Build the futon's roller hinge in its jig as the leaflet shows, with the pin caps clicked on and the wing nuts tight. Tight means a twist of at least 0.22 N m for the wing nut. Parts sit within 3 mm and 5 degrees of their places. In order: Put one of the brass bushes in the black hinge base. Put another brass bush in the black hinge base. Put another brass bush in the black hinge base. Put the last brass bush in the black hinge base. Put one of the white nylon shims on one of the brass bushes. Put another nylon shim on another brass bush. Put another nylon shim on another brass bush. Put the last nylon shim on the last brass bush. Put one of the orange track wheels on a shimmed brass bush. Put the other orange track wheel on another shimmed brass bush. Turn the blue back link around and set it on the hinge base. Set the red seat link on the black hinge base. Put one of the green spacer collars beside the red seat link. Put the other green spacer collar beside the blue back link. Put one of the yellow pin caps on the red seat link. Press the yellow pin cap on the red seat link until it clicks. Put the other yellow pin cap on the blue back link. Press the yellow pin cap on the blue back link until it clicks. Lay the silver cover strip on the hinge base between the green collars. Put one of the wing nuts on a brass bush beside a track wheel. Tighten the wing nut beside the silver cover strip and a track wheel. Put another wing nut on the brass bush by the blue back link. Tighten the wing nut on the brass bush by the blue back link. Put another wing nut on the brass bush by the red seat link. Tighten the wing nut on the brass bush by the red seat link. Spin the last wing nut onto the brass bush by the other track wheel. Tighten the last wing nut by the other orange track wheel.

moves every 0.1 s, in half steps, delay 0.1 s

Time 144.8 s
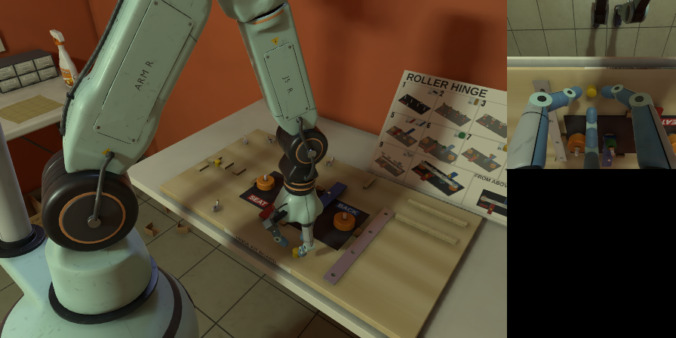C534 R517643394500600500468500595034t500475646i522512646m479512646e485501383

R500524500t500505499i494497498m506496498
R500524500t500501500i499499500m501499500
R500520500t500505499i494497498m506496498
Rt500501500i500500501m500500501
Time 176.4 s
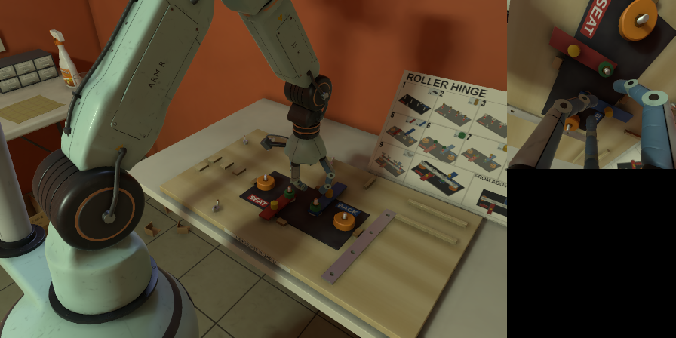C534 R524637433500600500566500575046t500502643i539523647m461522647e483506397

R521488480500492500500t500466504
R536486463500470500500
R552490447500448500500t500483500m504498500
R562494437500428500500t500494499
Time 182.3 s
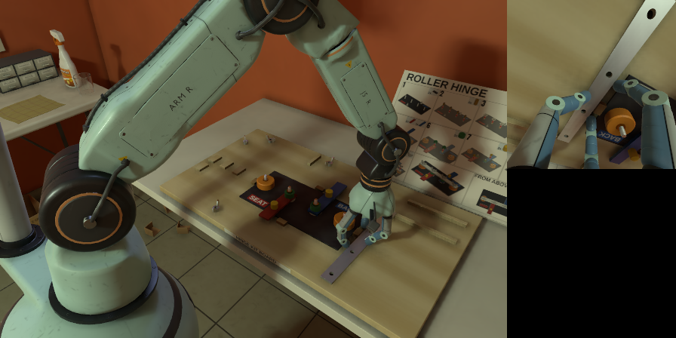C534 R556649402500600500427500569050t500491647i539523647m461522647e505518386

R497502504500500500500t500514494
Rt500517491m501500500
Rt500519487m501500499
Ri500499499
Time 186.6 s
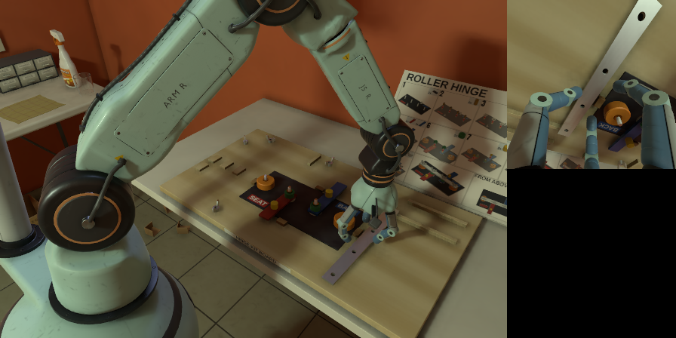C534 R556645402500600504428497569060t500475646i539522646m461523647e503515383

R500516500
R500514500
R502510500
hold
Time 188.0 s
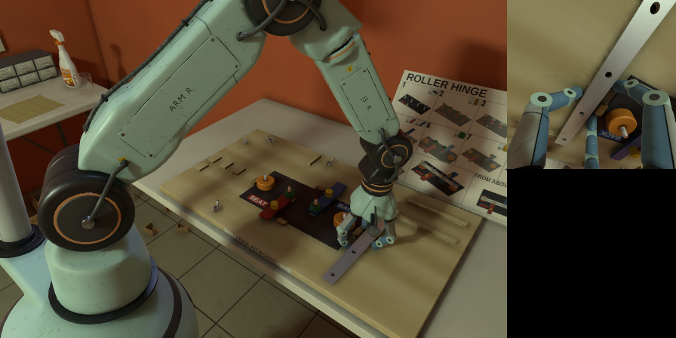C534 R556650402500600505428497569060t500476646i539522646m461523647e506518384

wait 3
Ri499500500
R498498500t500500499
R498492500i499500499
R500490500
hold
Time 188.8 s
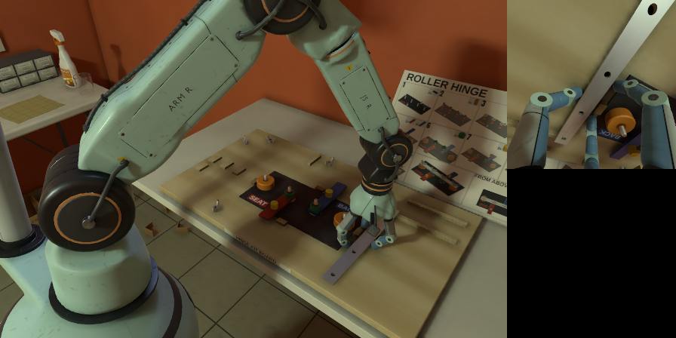C534 R556649402500600505428496569060t500475646i538522647m461523647e505517384

Ri501500500
Rt500500501
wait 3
R500498500
hold
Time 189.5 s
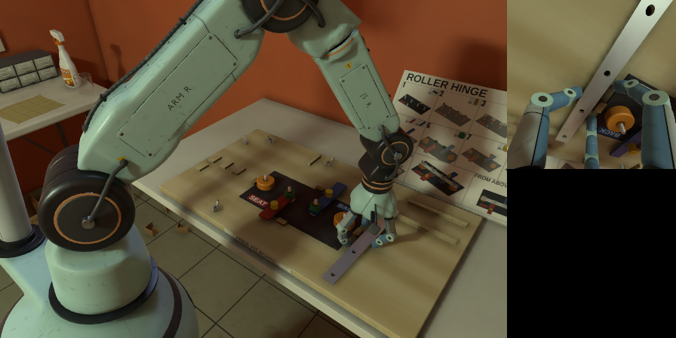C534 R556648402500600505428496569060t500475647i539522646m461523647e505517384

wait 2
Rt500507502
Rt500508501
Rt500510500
Rt500513497
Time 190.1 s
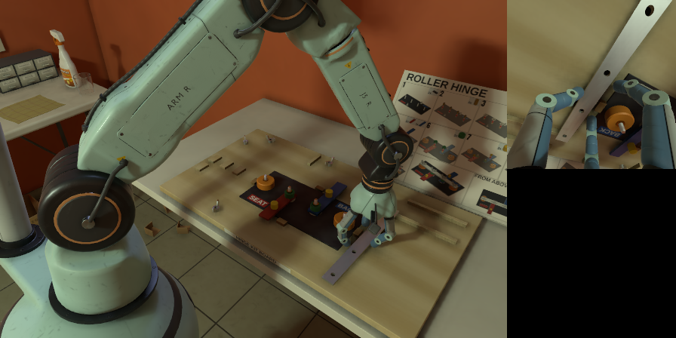C534 R556648402500600505428497569057t500480649i539522646m461523647e505517384

Rt500514496
Rt500514495
hold
Rt500503499
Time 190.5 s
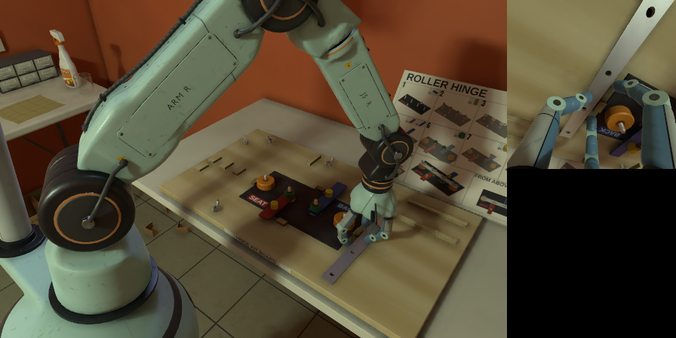C534 R556648402500600505428497569047t500495645i539522646m461523647e505517384

hold
hold
Rt500501499
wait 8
Rt500492501
hold
Rt500491501
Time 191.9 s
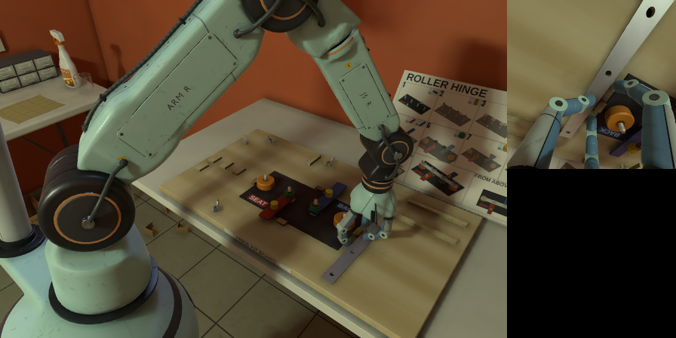C534 R556648402500600505428496569048t500494643i539522646m461523647e505517384

Rt500489502
Rt500488502
Rt500488503
Rt500491502
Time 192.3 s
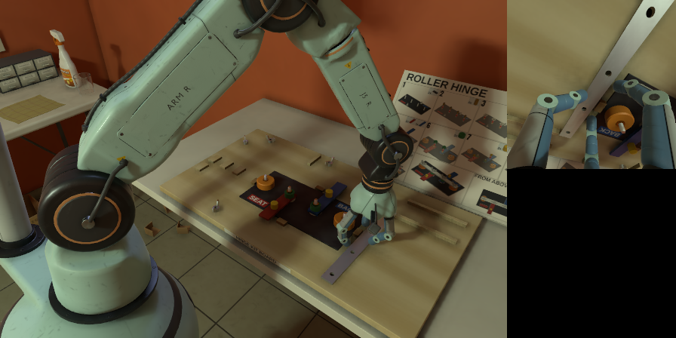C534 R556648402500600505428496569055t500483645i539522646m461523647e505517384

hold
hold
hold
R497500504494498501500
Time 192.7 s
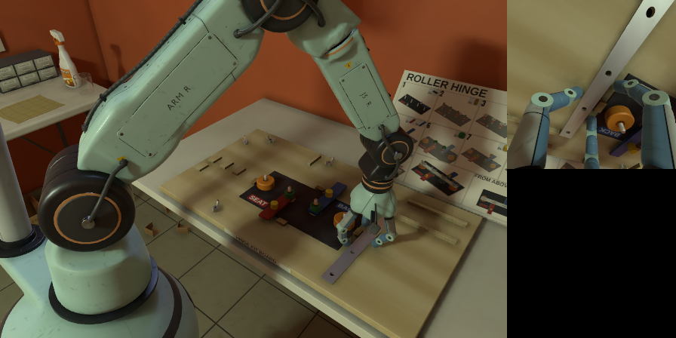C534 R556648402500600505428496569060t500476647i539522646m461523647e505517384

R497500505490496500500
R499502506
R500504502498500500500
R500506500
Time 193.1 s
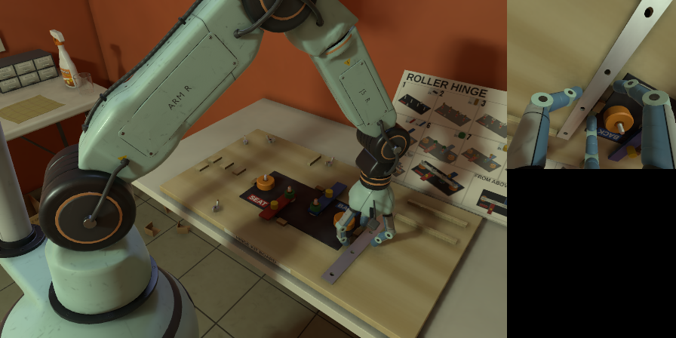C534 R556648403500600501427500568060t500476647i539522646m461523647e504517386

R500506500
hold
hold
R500500498500498500500
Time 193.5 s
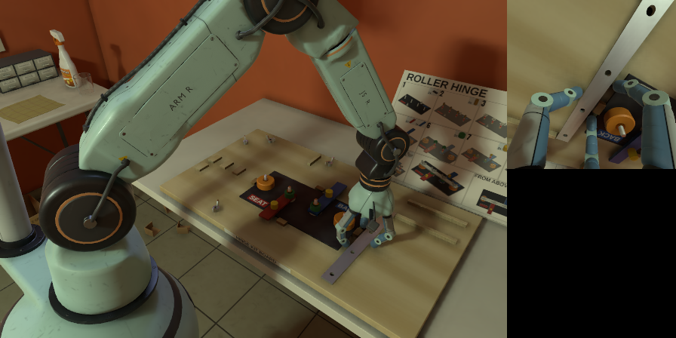C534 R556649403500600500427500568060t500476647i539522646m461523647e505518386

R503500496500494500500
R505500495500492500500
R507500493500490500500
R508500491500490500500
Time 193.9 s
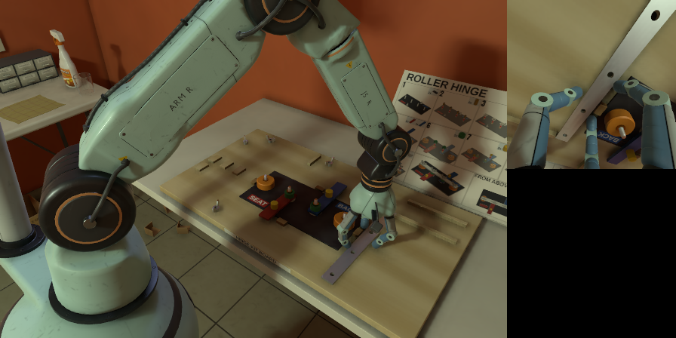C534 R557649402500600500424500565060t500476647i539523646m461523647e505518386

R507500493500490500500i501498501
R505500495500492500500i501497501
R505500497
R502500498498498500500i500496501
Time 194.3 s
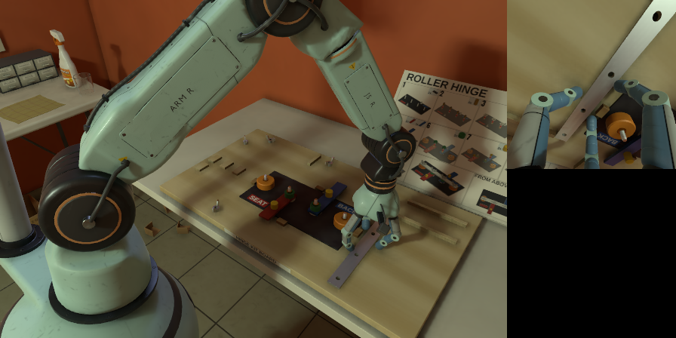C534 R558649401500600500420500560061t500476647i540523647m461523647e506519385

Ri499496500
R500498500i498497499
R500496500i498499498
R500496500i499502498
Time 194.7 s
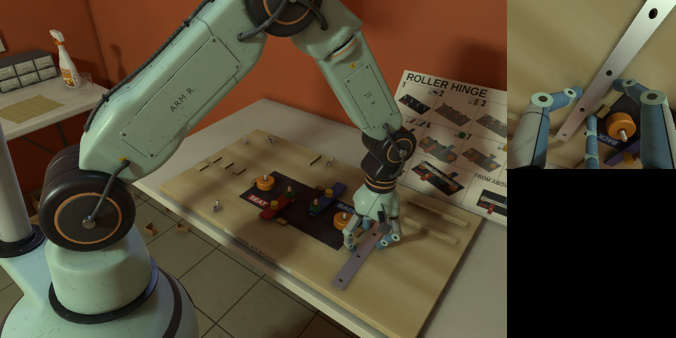C534 R558649401500600500420500560059t500476647i539520647m461523647e506519385

Ri500504499
Ri501503500
Ri501501501
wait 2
R500500500500502498500
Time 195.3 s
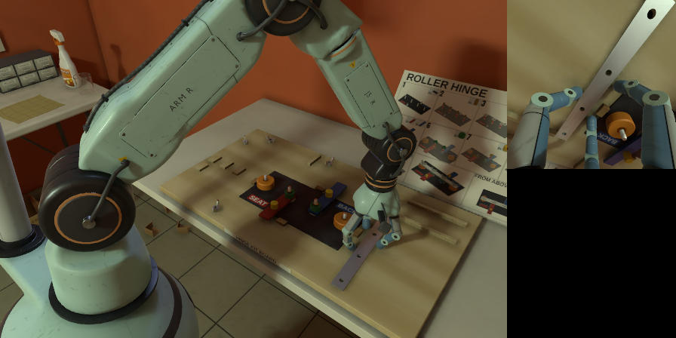C534 R558648401500600500420500560060t500476647i539523646m461523647e505518385

R500500500501504496500
R498500500500504498500
R498500500500504498500
hold
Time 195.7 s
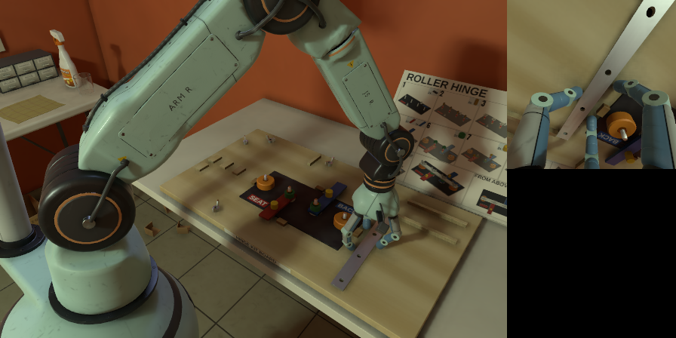C534 R558648401502600500421501562060t500476647i539523647m461523647e505518385

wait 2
R500502500
R500504500
R500506500
R500506500
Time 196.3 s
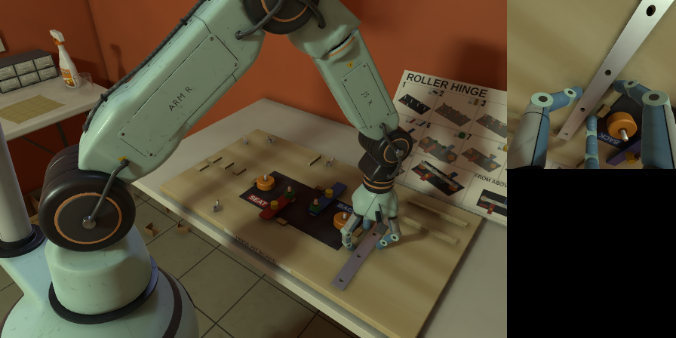C534 R558649401502600500422502562060t500476647i539523647m461523647e505518385

R500506500
R500506500
R500500500
hold
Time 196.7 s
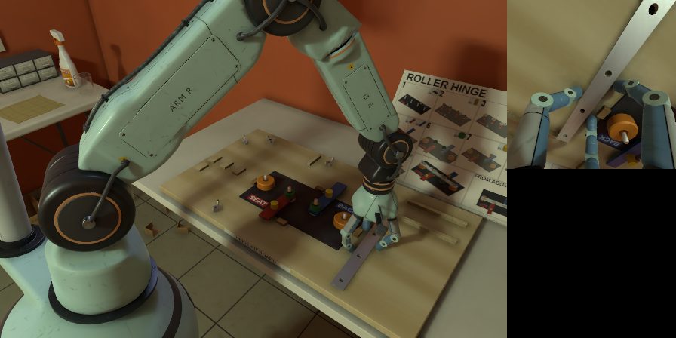C534 R558649401502600500422502562060t500476647i539523647m461523647e505518385

hold
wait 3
R500498500
hold
R500498500
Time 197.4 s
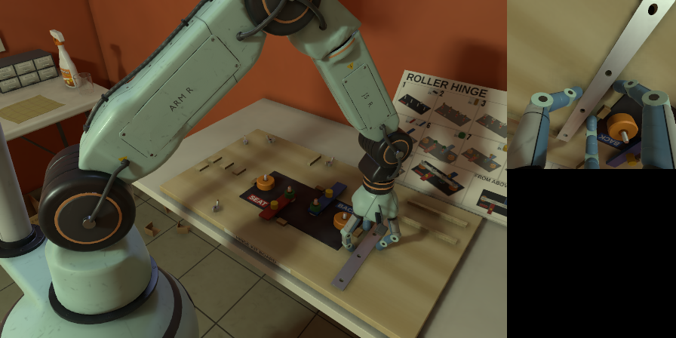C534 R558649401502600500422502562060t500476647i539523647m461523647e505518385

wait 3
Rt500508501
hold
Rt500509500
Rt500512498
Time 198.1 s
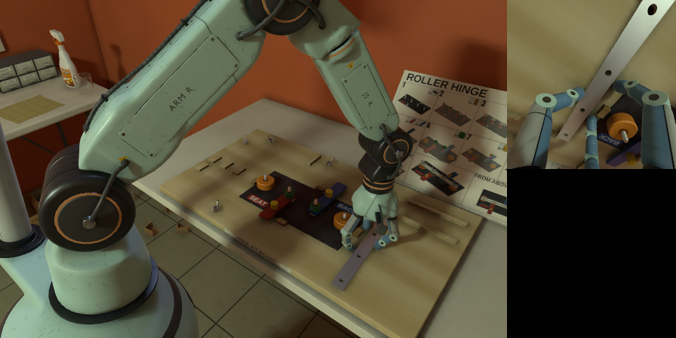C534 R558649401502600500422502562057t500481648i539523647m461523647e505518385

Rt500513497
Rt500512497
Rt500513496
Rt500514494
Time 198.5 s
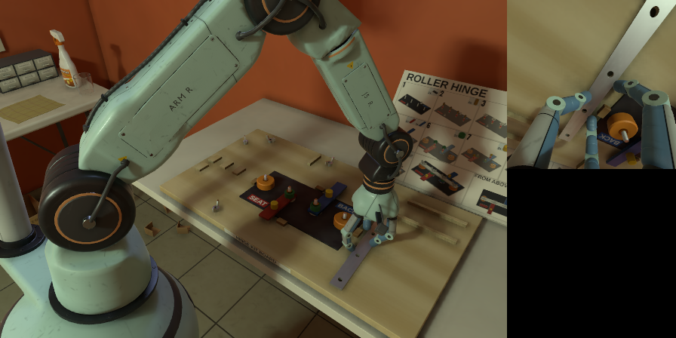C534 R558649401503600500422502562049t500492646i539523647m461523647e505518385

Rt500516492i500498500m499497499
Rt500516490i501494500m499494499
Rt500514489i501490499m499489498
Rt500510491i499488499m501488498
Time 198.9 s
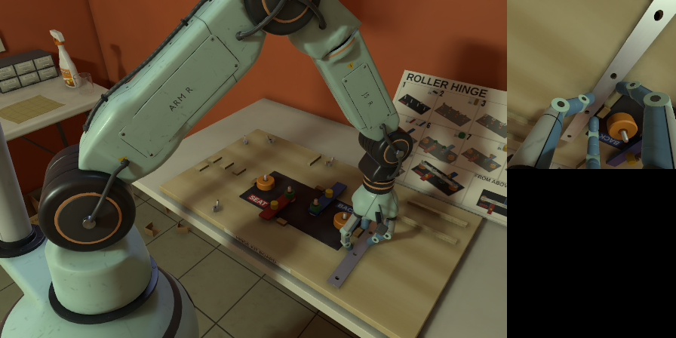C534 R558649401502600500422502562049t500497645i539527647m461527647e505518385

R500498500t500508492i497487499m503487498
R500484500
R498468502500504500500
R490448508500520500500
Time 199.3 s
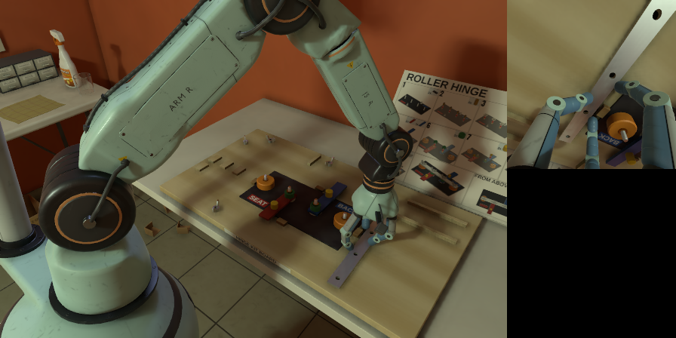C534 R558647401502600500422502562050t500493644i538524647m461524646e504516385

R479436520500540500500
R462440537500560500500
R444454552500576500500
R436472560500582500500
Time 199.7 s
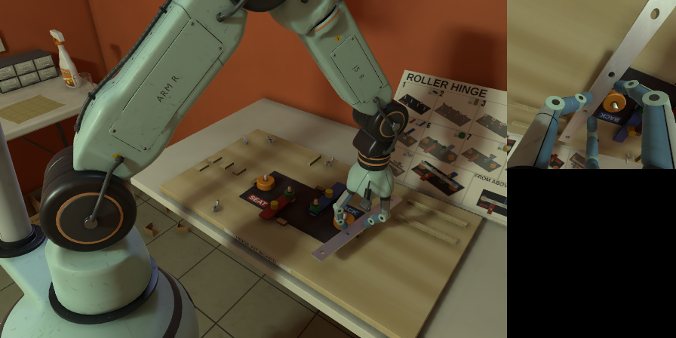C534 R553636405502600499442502581050t500493644i538524647m461524646e497510385

R433484566500586500500
R433494566502586500500
R434500564502584500500
R437502558502584502500
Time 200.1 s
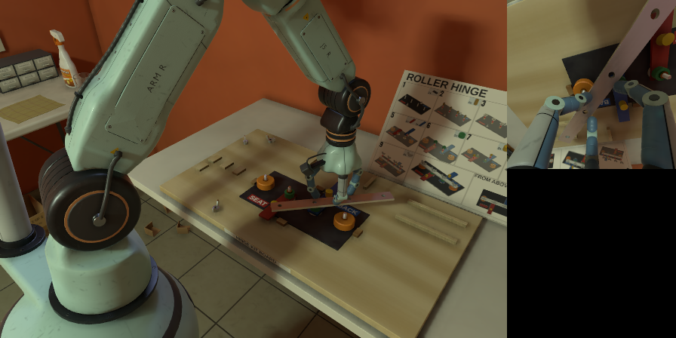C534 R539632419502600498501502600050t500493644i538524647m461524646e488505390

R442504553502582500500
R454508544502570500500
R464512533502554500500
R482516519500530502500
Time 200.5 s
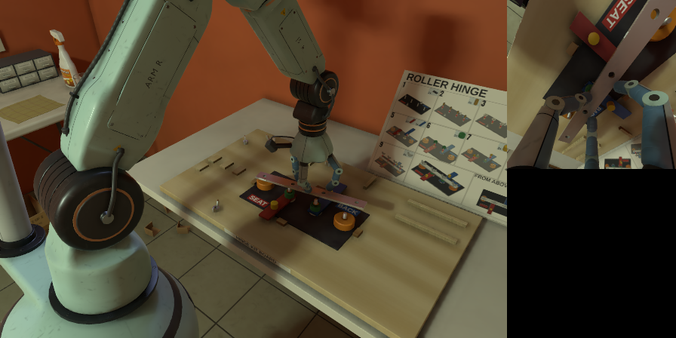C534 R526634430501600498556501583050t500493644i538524647m461524646e483505395

R493516507
R500508500
R500502498502500500500
hold
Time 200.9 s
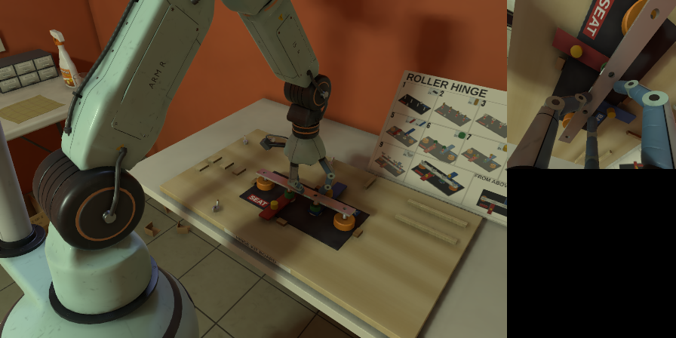C534 R524637433500600497566502575050t500493644i538524647m461524646e483507398

R500498500
hold
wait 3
R504500501502498502500
R504502503504498503500
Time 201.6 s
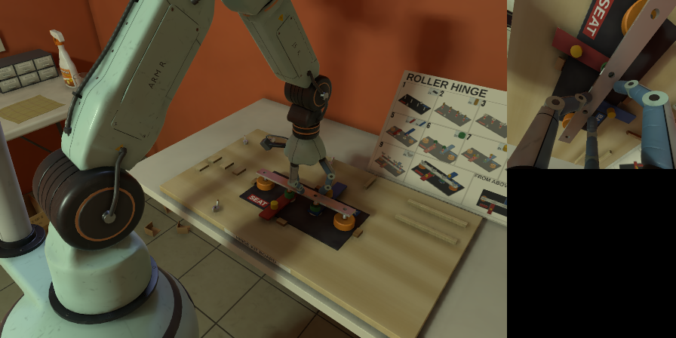C534 R524637433499600498566502575050t500493644i538524647m461524646e484507398

R502506502
R500506500
R500508500
R500508500
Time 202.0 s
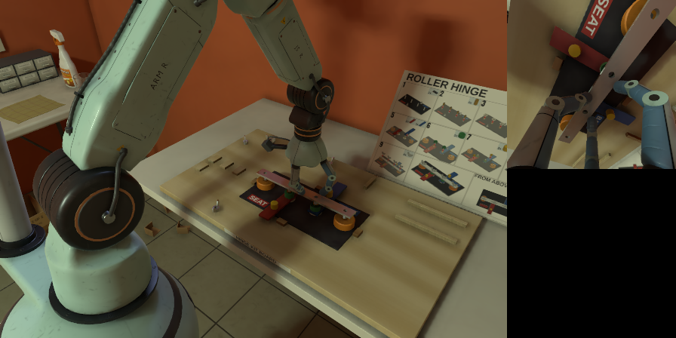C534 R524638433498600499566502575050t500493644i538524647m461524646e485508398

R500510500
R500510500
R500510500
R500506500
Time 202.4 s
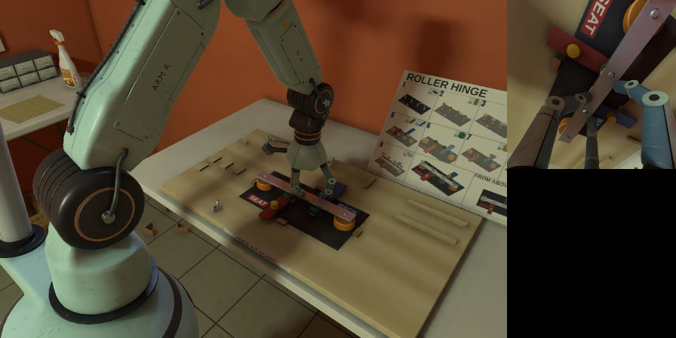C534 R524641433498600499566502575050t500493644i538524647m461524646e486509399

hold
hold
R500500500t500509495i500499500m500499501
R502500502t500503498m500499500
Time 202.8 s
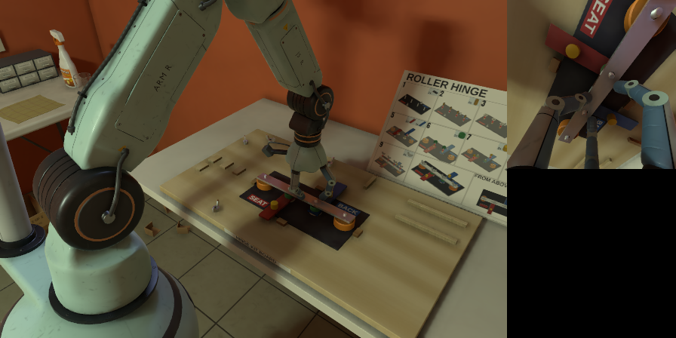C534 R524642433498600499566502575050t500493644i538524647m461524646e486509399

Rt500499500i501500500m499500500
R503496505t500496501i503501500m497501500
R503488505t500494500i505503500m495503500
R502482500t500476501i514508500m486508500
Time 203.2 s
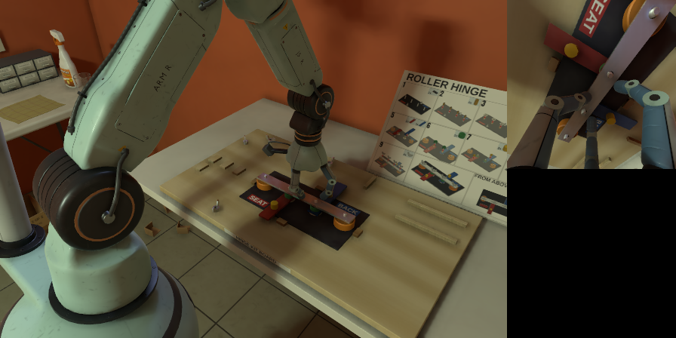C534 R525641433498600499566502575053t500491645i540524647m459524646e486509399

R500476498t500462502i520510500m481511500
R498476500i514507500m486507500
R500484500t500475500i505502499m495502500
R500496500i496497500m503497500
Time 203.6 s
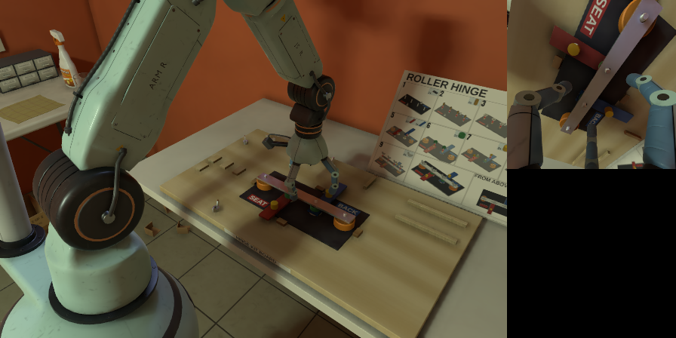C534 R525636433498600500566501575102t500455647i557533647m443534646e484507397

Ri493496500m507496500
Ri492495500m508495500
Rm507496500
R498498500t500504500i495497500m506496500
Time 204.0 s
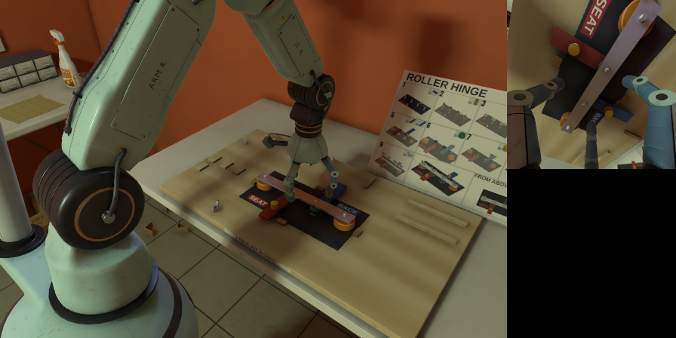C534 R525636433498600499566502575096t500447646i549528647m450529646e484507397

R490494500t500507500i490494500m511494500
R480490500i490494500m511494500
R463488501500494500500t500508500i490494500m511494500
R449490500500486500500t500511500i490494500m510494500
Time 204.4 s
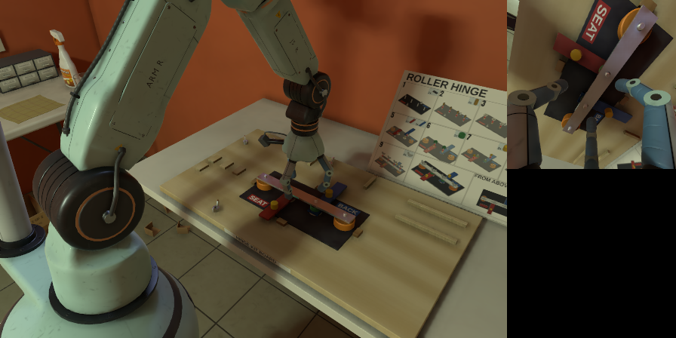C534 R521634433498600499564501576075t500454646i539523647m461522646e481504396

R433492500500476500500t500511500i490494500m510494500
R425496499500470500500t500511500i489494500m510494500
R425498499500464500500t500511500i489494500m510494500
R422498500500462500500t500511500i489494500m510494500
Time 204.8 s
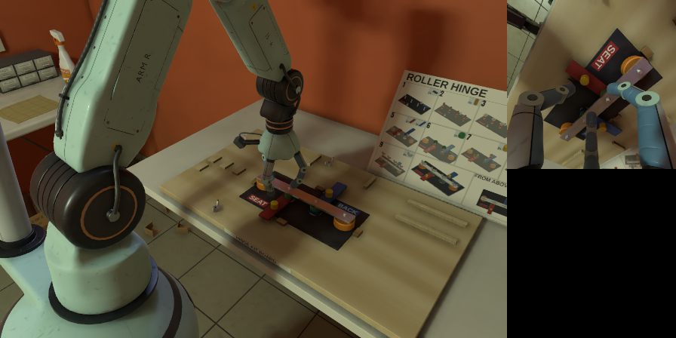C534 R507633433499600499550501587051t500466646i529517647m471517647e475501395

R422498500500462502500t500511500i495497500m506497500
R422500500500460502500t500504500i495497500m504498500
R423504498502460500500t500502500i499499500
R422506500502462500500t500504498i491495497m508495497
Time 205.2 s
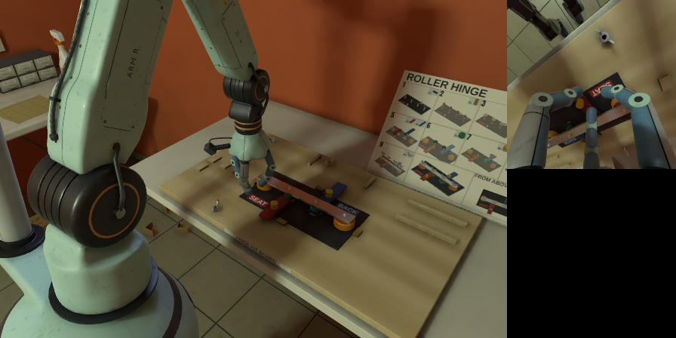C534 R490633433500600499522501598033t500476646i521512647m479513647e467497395

R427512499500462500500t500501500i498499499m501499499
R433516500500462500500t500506498i491495496m508495497
R443520500500464502500t500498501i501500501m499501501
R455524499500466502500t500504499i494497498m506497498
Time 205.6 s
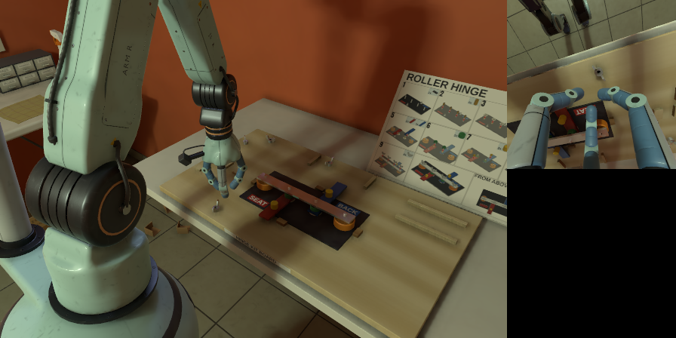C534 R474637433500600499490501600021t500480645i514508644m484509645e461496397

R472528498502476500500t500498501i505503502m497502502
R484526501502486500500t500499501
R494520501i505503502
R498514500
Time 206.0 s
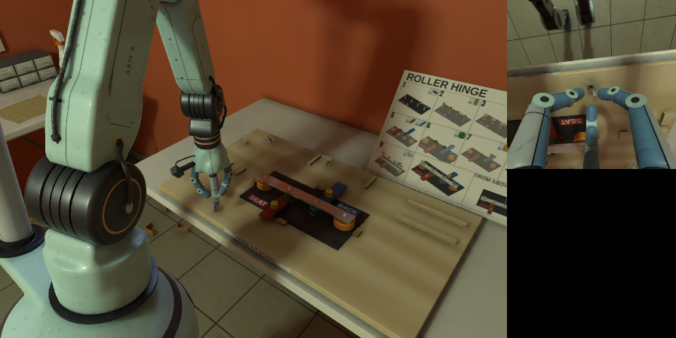C534 R469641433500600500478500598025t500479646i518510646m483510646e460498400

hold
hold
R500500500m499500500
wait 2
R500518500
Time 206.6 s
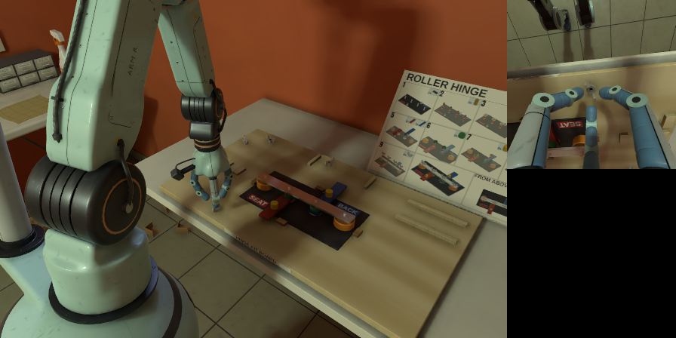C534 R469643433500600500478500598028t500478647i519511647m481511646e461499402

R500534500
R500534500
R500526498
R500514498
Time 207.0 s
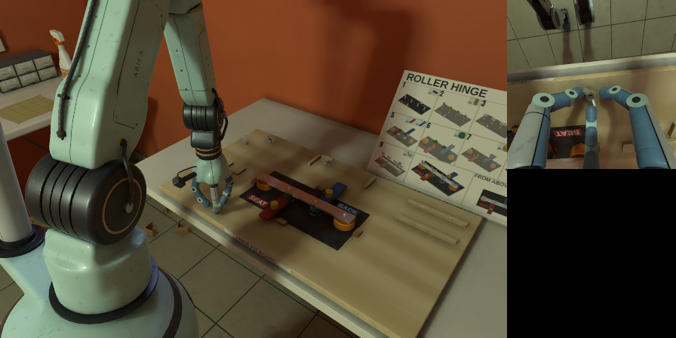C534 R469649433500600500478500598028t500478647i519511647m481511646e463503407

hold
hold
Rt500505500i496498500m504498500
hold
Rt500505500m504498500
